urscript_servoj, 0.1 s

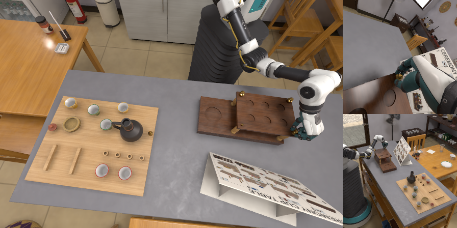R joints 55 -9 72 -6 -88 -7, 672 -159 162, 2 -7 -100, 99 16 0, 13, tips 14 33 124, 24 60 125, 6 61 125, -10 43 56, -22 42 51. Torso joints 348. Base. Camera 628 -741 791, -36 19 -91, 42 91 3
servoj([0.9661, -0.1514, 1.2612, -0.1057, -1.5389, -0.1257])
rq_move(222)
set_thumb([0.014, 0.033, 0.124])
set_index([0.024, 0.060, 0.125])
set_middle([0.006, 0.061, 0.125])
set_ring([-0.010, 0.043, 0.056])
set_little([-0.022, 0.042, 0.051])
set_torso([0.348])
set_base([0.000, 0.000, 0.0000])

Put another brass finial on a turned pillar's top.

rq_move(255)
set_thumb([0.014, 0.034, 0.124])
set_index([0.024, 0.059, 0.125])
set_middle([0.006, 0.060, 0.125])
set_ring([-0.010, 0.043, 0.055])
set_little([-0.021, 0.041, 0.051])
set_base([0.000, 0.000, 0.0003])
